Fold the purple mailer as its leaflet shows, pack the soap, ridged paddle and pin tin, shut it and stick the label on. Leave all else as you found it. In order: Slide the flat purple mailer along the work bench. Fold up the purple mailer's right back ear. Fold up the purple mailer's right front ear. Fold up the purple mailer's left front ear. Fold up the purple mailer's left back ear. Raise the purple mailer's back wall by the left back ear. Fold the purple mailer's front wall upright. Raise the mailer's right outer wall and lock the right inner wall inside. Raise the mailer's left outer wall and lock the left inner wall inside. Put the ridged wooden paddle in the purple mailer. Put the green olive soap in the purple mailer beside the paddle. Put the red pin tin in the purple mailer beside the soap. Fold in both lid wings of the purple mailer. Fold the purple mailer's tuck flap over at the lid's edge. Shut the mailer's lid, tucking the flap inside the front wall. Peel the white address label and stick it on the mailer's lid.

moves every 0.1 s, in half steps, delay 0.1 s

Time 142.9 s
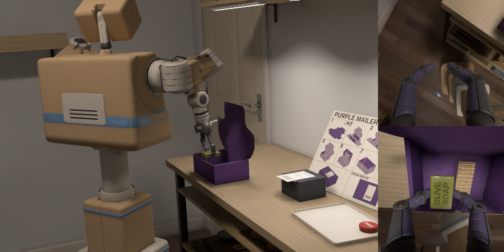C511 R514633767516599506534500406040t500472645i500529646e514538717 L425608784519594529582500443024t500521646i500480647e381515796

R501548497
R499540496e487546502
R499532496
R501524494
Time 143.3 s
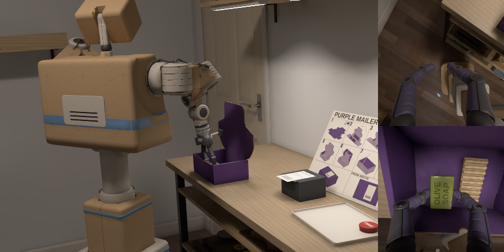C511 R514644767516599506534500406040t500472645i500529646e511547717 L425608784519594529582500443024t500521646i500480647e382514796

hold
hold
hold
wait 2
R503498493
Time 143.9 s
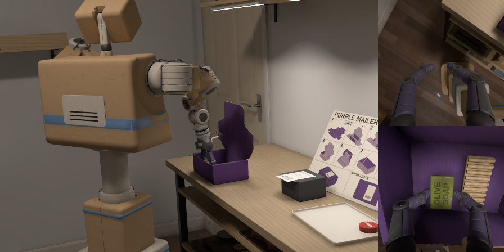C511 R514646767516598506534500406040t500472645i500529646e511548717 L425608784519594529582500443024t500521646i500480647e382515796

R504500492
hold
R501498494
hold
hold
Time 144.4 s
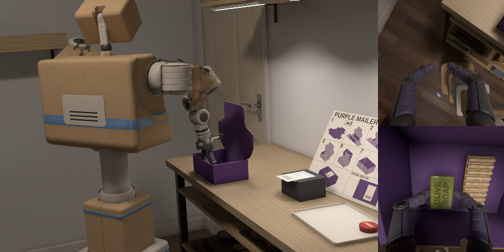C511 R515647766516598506534500406040t500472646i500529646e512548717 L425608784519594529582500443024t500521646i500480647e382515796

Rt500508498i500487497
Rt500501500i500499500
Rt500498500i500502500
Rt500496500i500504500
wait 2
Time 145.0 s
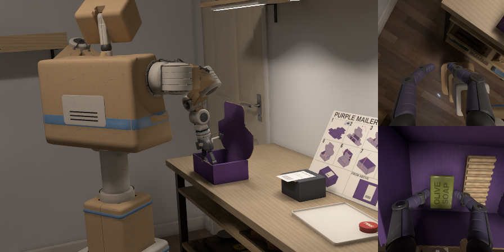C511 R515647766516598506534500406047t500469646i500532647e512548717 L425608784519594529582500443024t500521646i500480647e382515796

hold
Rt500499500
hold
Rt500499500
Rt500499500
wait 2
R494470495t500491500i500509500
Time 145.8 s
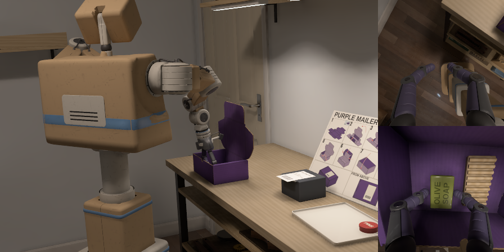C511 R515647766516598506534500406050t500466646i500533646e512548717 L425608784519594529582500443024t500521646i500480647e382515796

R490440492
R490414492t500492500
R494404487500502500500i500503500
R501410460506514501500
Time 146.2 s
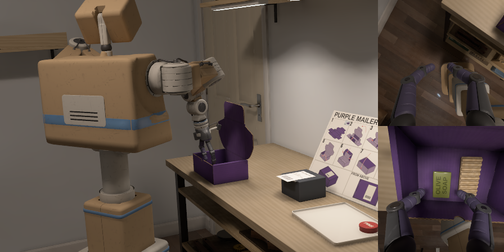C511 R513631765517598507534501406068t500458646i500542646e517536716 L425608784519594529582500443024t500521646i500480647e382515796

R511424432511528502500
R529446405517538503500
R542466388518540505500e595466419
R553480380519538506500e597472401
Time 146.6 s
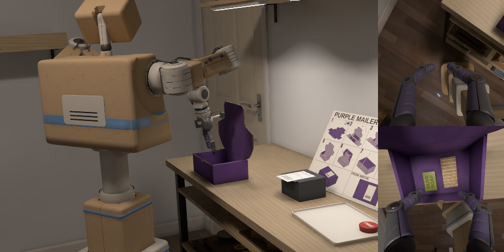C511 R518619748518597514511512401068t500457646i500542647e536527702 L425608784519594529582500443024t500521646i500480647e382515796

R562490382516532509500e591488388
R567496386514526513500e587506369
R569500389510520515500e578518349
R572502389507516514500e562528333
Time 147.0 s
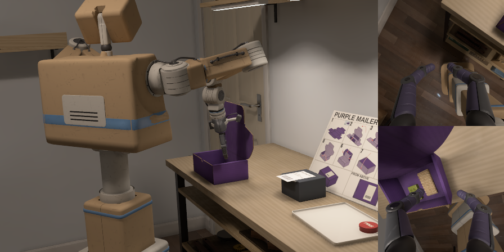C511 R531618725513597522491523403068t500457646i500542647e554526674 L425608784520594529582500443024t500521646i500480647e381515796

R575502390506514515500e539528322
R573502391504512517500
R571504392504510517500
R571504392503508518500
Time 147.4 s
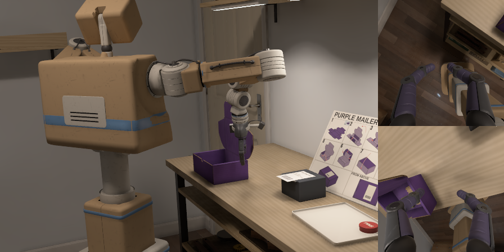C511 R547619702504597526479526406068t500457646i500542647e558533636 L425608784519594529582500443024t500521646i500480647e381515796

R571504392501508516500
R570504393499508516500
R570506393497508514500
R569506396496510512500
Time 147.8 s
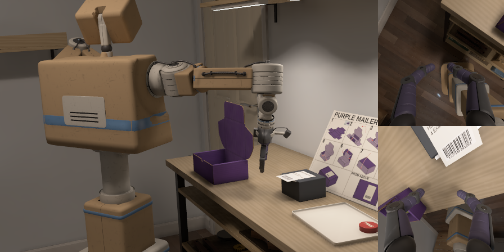C511 R562621680494596526471523407068t500457646i500542647e550539613 L425608784519594529582500443024t500521646i500480647e381515796

R571508395497512509500
R570508398495512506500
R570510398492514503500
R573510398492516498500
